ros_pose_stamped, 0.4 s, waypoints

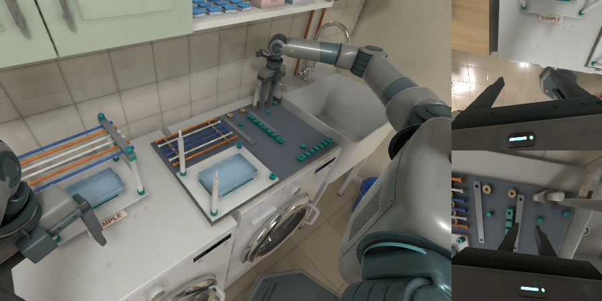R 613 -526 107, -1 1 -100, -31 -95 -1, 43. L 532 434 265, 0 0 -100, 0 -100 0, 128. Base. Camera 232 421 736, 37 -61 -70, -81 -58 7
right_pose: {position: {x: 0.6129, y: -0.5258, z: 0.1067}, orientation: {x: -0.988, y: 0.155, z: 0.003, w: 0.005}}
right_gripper: {position: 0.0434}
left_pose: {position: {x: 0.5319, y: 0.4336, z: 0.2647}, orientation: {x: 1.000, y: 0.001, z: -0.001, w: 0.000}}
left_gripper: {position: 0.1280}
base: {forward: 0.0000, left: 0.0000, turn_left: 0.000}

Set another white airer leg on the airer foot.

right_pose: {position: {x: 0.6308, y: -0.5519, z: 0.1059}, orientation: {x: -0.988, y: 0.155, z: 0.000, w: 0.002}}
left_pose: {position: {x: 0.5322, y: 0.4338, z: 0.2650}, orientation: {x: 1.000, y: 0.001, z: -0.001, w: 0.001}}
base: {forward: -0.0001, left: -0.0001, turn_left: 0.000}
